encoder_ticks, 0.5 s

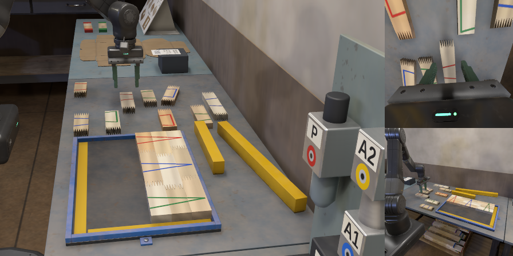R joints -27 40 92 0 48 117, 512 158 89, 0 -1 -100, -100 -1 0, 57. Torso joints 501. Base. Camera 447 -1388 619, 17 90 -41, 98 -17 2
1739,2507,3091,2044,2598,3378,57,501,0,0,2048

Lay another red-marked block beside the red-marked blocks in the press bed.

1706,2554,3076,2047,2559,3410,57,501,0,0,2048
